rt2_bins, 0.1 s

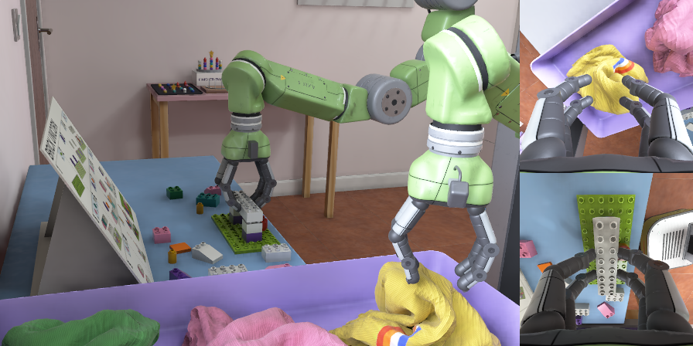R 510 -272 69, -1 0 -100, -98 21 1, 25, tips 18 -19 146, 18 21 146, -18 21 146, -18 -20 146. L 539 245 150, 0 0 -100, 71 -71 0, 42, tips 18 29 147, 18 -29 147, -18 -29 147, -18 29 147. Base. Camera 1063 673 460, -50 -81 -29, -85 52 3

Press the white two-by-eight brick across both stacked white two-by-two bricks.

0 128 129 128 128 128 128 235 128 128 128 128 128 128 128 128 128 128 128 128 128 128 128 128 128 128 170 128 128 128 128 128 128 128 128 128 128 128 128 128 128 128
